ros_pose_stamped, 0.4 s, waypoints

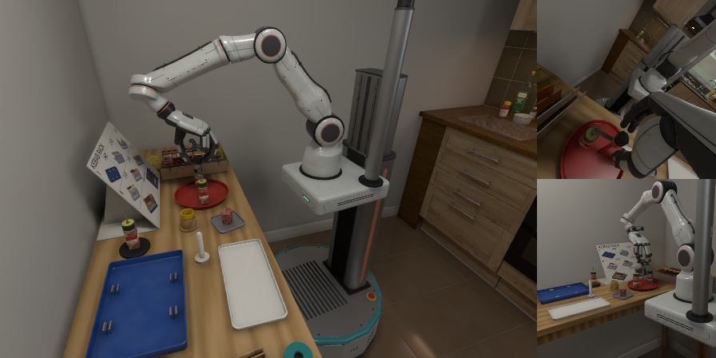R 517 -144 1022, 0 1 -100, -99 13 0, 50, tips 21 31 176, 34 102 178, 9 102 178, -14 57 93, -30 56 84. Base. Camera 679 871 1481, -36 -80 -48, -91 41 0
pose: {position: {x: 0.5175, y: -0.1444, z: 1.0224}, orientation: {x: -0.659, y: 0.752, z: 0.004, w: 0.005}}
gripper: {position: 0.0500}
thumb: {thumb_x: 0.0211, thumb_y: 0.0308, thumb_z: 0.1763}
index: {index_x: 0.0336, index_y: 0.1017, index_z: 0.1782}
middle: {middle_x: 0.0093, middle_y: 0.1024, middle_z: 0.1776}
ring: {ring_x: -0.0138, ring_y: 0.0572, ring_z: 0.0932}
little: {little_x: -0.0301, little_y: 0.0557, little_z: 0.0839}
base: {forward: 0.0000, left: 0.0000, turn_left: 0.000}

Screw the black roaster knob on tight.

pose: {position: {x: 0.5172, y: -0.1448, z: 1.0224}, orientation: {x: -0.909, y: 0.416, z: 0.001, w: 0.001}}
gripper: {position: 0.0502}
thumb: {thumb_x: 0.0212, thumb_y: 0.0305, thumb_z: 0.1764}
index: {index_x: 0.0336, index_y: 0.1016, index_z: 0.1782}
middle: {middle_x: 0.0092, middle_y: 0.1025, middle_z: 0.1776}
ring: {ring_x: -0.0139, ring_y: 0.0572, ring_z: 0.0932}
little: {little_x: -0.0298, little_y: 0.0560, little_z: 0.0837}
base: {forward: 0.0001, left: -0.0003, turn_left: 0.000}
